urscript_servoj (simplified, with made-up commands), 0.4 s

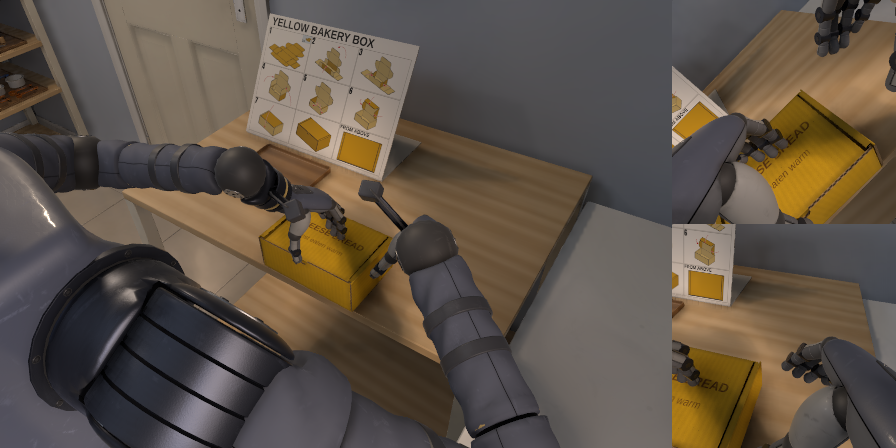R joints 25 48 -39 121 36 -60 71, 507 -137 905, 6 53 -85, 99 -12 -1, 83, tips 15 -2 124, 21 96 126, 4 96 125, -12 97 122, -28 97 106. L joints 53 26 -74 113 26 -81 64, 485 3 877, -1 -5 -100, -96 28 -1, 75, tips 15 -1 124, 21 -92 126, 4 -90 126, -13 -93 122, -28 -94 107. Torso joints 704. Base. Camera -24 -417 1500, 60 45 -66, 56 -82 -5
right: servoj([0.4419, 0.8388, -0.6828, 2.1146, 0.6329, -1.0458, 1.2367])
right: rq_move(34)
right: set_thumb([0.015, -0.002, 0.124])
right: set_index([0.021, 0.096, 0.126])
right: set_middle([0.004, 0.096, 0.125])
right: set_ring([-0.012, 0.097, 0.122])
right: set_little([-0.028, 0.097, 0.106])
left: servoj([0.9262, 0.4611, -1.2957, 1.9805, 0.4621, -1.4089, 1.1189])
left: rq_move(56)
left: set_thumb([0.015, -0.001, 0.124])
left: set_index([0.021, -0.092, 0.126])
left: set_middle([0.004, -0.090, 0.126])
left: set_ring([-0.013, -0.093, 0.122])
left: set_little([-0.028, -0.094, 0.107])
set_torso([0.704])
set_base([0.000, 0.000, 0.0000])

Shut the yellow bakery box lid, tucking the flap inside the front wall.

right: servoj([0.3919, 0.9931, -0.5999, 2.2211, 0.7394, -1.0231, 1.2500])
right: set_thumb([0.014, -0.003, 0.124])
right: set_index([0.021, 0.097, 0.126])
right: set_ring([-0.012, 0.098, 0.122])
left: servoj([0.9532, 0.6641, -1.1949, 2.1156, 0.6287, -1.3716, 1.0627])
left: rq_move(54)
left: set_index([0.022, -0.093, 0.126])
left: set_middle([0.004, -0.091, 0.125])
set_base([0.000, 0.000, 0.0001])
